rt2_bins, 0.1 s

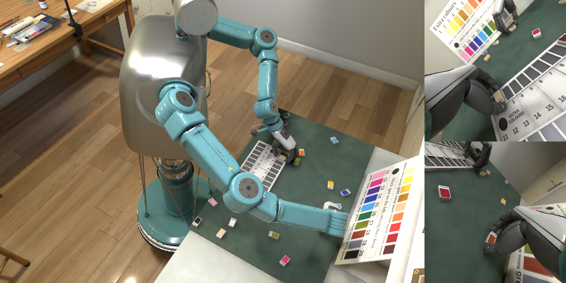R 559 -383 26, 0 0 -100, 44 90 0, 33, tips 15 23 124, 22 70 126, 4 71 126. L 449 -98 32, 0 0 -100, -87 49 0, 33, tips 15 -22 124, 21 -70 125, 4 -69 125. Base. Camera 183 -962 1102, -1 66 -75, 100 2 1

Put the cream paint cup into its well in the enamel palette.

0 128 128 128 128 128 128 217 128 134 126 128 124 127 128 126 127 128 128 133 128 128 128 147 128 129 128 128 127 128 128 127 128 128 128 128
